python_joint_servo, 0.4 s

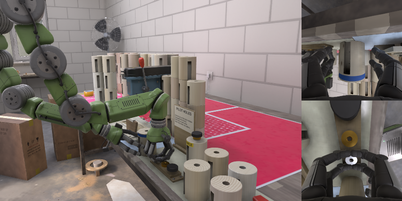R joints 19 17 -7 86 40 -118 -140, 480 -333 16, 0 0 -100, -94 33 0, 0, tips 18 -8 130, 18 4 130, -18 6 130, -18 -6 131. L joints -50 -6 23 59 -35 -25 -37, 489 -196 44, 72 -48 -49, 56 83 1, 98, tips 19 57 146, 18 -57 147, -18 -57 147, -18 57 147. Torso joints 733. Base. Camera -152 -965 466, 67 71 -22, 72 -69 -2
right.servo_j([0.327, 0.294, -0.119, 1.498, 0.695, -2.057, -2.435])
right.gripper.move(0.000)
right.move_thumb(0.018, -0.008, 0.130)
right.move_index(0.018, 0.004, 0.130)
right.move_middle(-0.018, 0.006, 0.130)
right.move_ring(-0.018, -0.006, 0.131)
left.servo_j([-0.877, -0.108, 0.404, 1.037, -0.609, -0.445, -0.639])
left.gripper.move(0.098)
left.move_thumb(0.019, 0.057, 0.146)
left.move_index(0.018, -0.057, 0.147)
left.move_middle(-0.018, -0.057, 0.147)
left.move_ring(-0.018, 0.057, 0.147)
torso.move(0.733)
base.move(0.000, 0.000, 0.000)

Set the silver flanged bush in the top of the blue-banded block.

right.servo_j([0.327, 0.268, -0.061, 1.579, 0.799, -2.233, -2.331])
right.move_thumb(0.018, -0.005, 0.128)
right.move_index(0.018, -0.002, 0.127)
right.move_middle(-0.018, -0.001, 0.126)
right.move_ring(-0.018, 0.001, 0.127)
left.servo_j([-0.876, -0.108, 0.403, 1.037, -0.611, -0.444, -0.638])
left.gripper.move(0.099)
left.move_ring(-0.018, 0.058, 0.147)
